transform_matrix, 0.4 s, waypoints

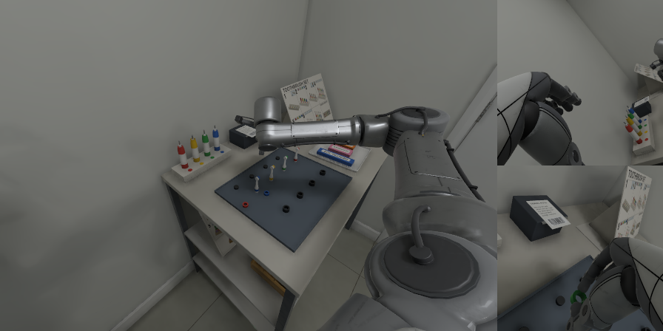R 649 -442 130, 9 4 -100, 61 -79 3, 6, tips 17 35 122, 18 68 124, 7 47 74, -11 45 66. L 561 225 369, 42 -51 -75, -44 61 -66, 104, tips 9 10 133, 25 -112 135, 6 -113 135, -11 -113 131. Base. Head -32 37. Camera 129 -47 550, 67 -42 -61, -53 -85 0
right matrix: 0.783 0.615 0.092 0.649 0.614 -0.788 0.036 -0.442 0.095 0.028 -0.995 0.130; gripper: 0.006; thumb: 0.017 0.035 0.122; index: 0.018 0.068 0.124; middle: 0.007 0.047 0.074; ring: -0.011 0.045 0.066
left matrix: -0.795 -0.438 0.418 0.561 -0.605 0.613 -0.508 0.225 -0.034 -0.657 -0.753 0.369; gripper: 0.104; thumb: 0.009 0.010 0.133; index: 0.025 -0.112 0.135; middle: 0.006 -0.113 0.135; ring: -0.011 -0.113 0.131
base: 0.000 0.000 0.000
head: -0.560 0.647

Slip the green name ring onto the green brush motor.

right matrix: 0.757 0.647 0.096 0.707 0.646 -0.762 0.042 -0.403 0.100 0.031 -0.994 0.149; gripper: 0.000; thumb: 0.017 0.038 0.121; index: 0.019 0.065 0.122; ring: -0.011 0.044 0.066
left matrix: -0.796 -0.438 0.418 0.561 -0.605 0.613 -0.509 0.225 -0.033 -0.658 -0.752 0.370
base: 0.000 0.000 0.001
head: -0.547 0.645
